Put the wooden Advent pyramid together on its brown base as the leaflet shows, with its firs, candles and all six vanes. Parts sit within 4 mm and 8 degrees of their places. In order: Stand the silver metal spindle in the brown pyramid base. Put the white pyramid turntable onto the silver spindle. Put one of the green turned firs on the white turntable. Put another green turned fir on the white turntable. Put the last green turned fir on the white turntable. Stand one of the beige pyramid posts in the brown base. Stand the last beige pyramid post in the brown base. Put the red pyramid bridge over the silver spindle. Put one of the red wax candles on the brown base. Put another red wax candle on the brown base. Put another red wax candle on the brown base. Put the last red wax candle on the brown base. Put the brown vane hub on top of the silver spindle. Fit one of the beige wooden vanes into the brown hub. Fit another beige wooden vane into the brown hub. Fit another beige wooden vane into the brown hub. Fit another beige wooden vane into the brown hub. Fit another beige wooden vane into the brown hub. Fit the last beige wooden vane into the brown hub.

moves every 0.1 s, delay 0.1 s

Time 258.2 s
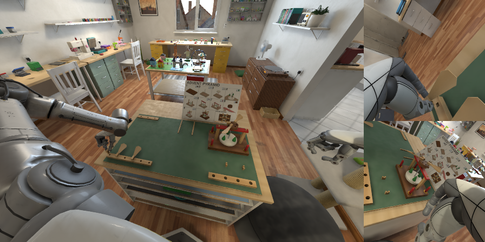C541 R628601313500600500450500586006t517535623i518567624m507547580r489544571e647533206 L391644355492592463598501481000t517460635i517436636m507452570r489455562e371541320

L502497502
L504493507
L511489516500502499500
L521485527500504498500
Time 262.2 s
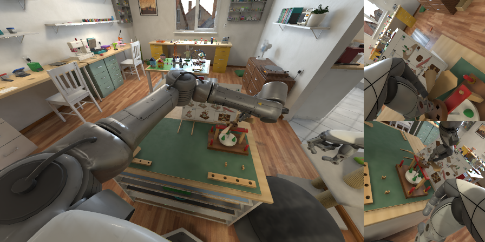C541 R627601312500600500450500586006t517535623i518567624m507547580r489544571e645533206 L577606374472596504474496404000t517460635i517437635m507452568r489454560e494548348

L499502499t500493498m500500501r500500501
L499500499t500493498r500500502
Lt500492498m500500502
hold
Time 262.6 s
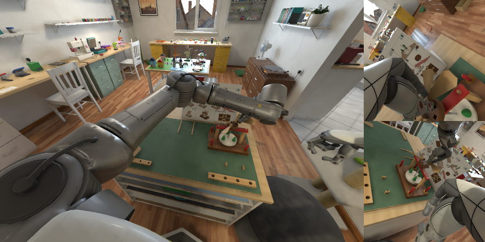C541 R627601312500600500450500586006t517535623i518567624m507547580r489544571e646533206 L578608374473596504473496404000t517460635i517437636m507452569r489454561e494549348

hold
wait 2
L497499500
hold
hold
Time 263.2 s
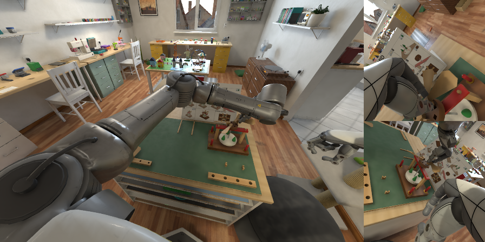C541 R627601312500600500450500586006t517535623i518567624m507547580r489544571e646533206 L577608374473596504473496404000t517460635i517437636m507452570r489454562e494549348

L498499499
hold
L498499499t500492498r500501501
L497500498t500492498
L497501496500499499500t500492498
L498501497t500492498
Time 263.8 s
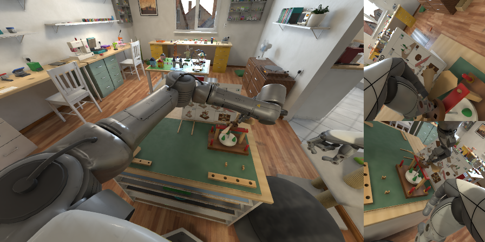C541 R627601312500600500450500586006t517535623i518567624m507547580r489544571e646533206 L577608374473596504473496404000t517460635i517437636m507452570r489454563e493549348

L498501498t500492498
L499502499t500492498
L499503499t500492497
L498503499t500492497
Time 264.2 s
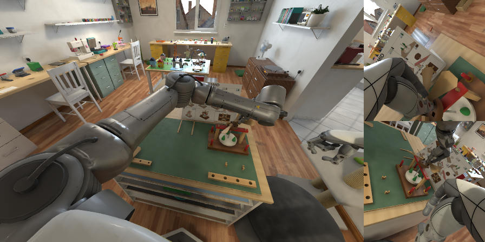C541 R627601312500600500450500586006t517535623i518567624m507547580r489544571e646533206 L577609373473596504474496403000t517460635i517437636m507452570r489455563e493550348

L498502499t500493498
Lt500493498
Lt500493498
Lt500492498
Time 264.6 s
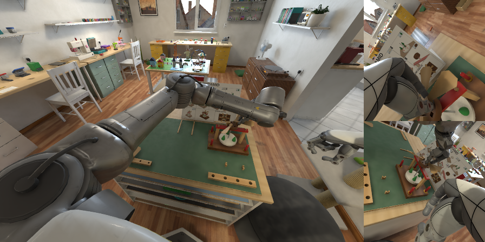C541 R627601312500600500450500586006t517535623i518567624m507547580r489544571e646533206 L577610373473596504474496403000t517461635i517437636m507452570r489455563e493550348

hold
hold
L499501500500498501500t500492498
L500503500500497501500t500492498
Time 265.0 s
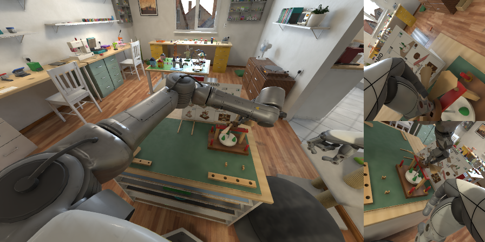C541 R627601312500600500450500586006t517535623i518567624m507547580r489544571e646533206 L577610373473596503474496403000t517461635i517437636m507452570r489455563e493550348

L500505500500496501500t500492498
L499505501500496500500t500492498
Lt500492498
Lt500492498
